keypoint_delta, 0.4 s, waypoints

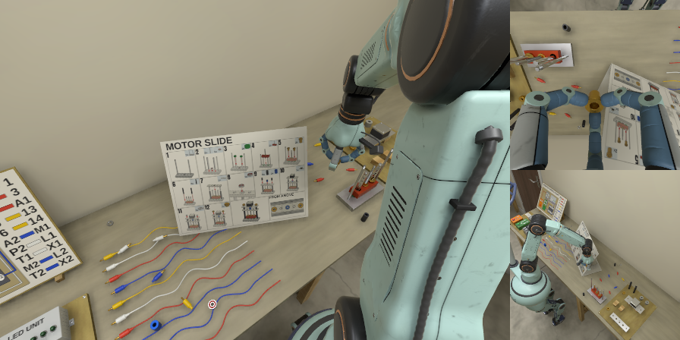R 223 486 468, 0 100 -1, -100 0 -5, 20, tips 0 -19 131, 15 9 132, -15 9 131. Base. Camera 696, 0 74 67, 100 0 0

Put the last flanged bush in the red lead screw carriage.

R592489528486499497515499499t500506496i491495494m508495495
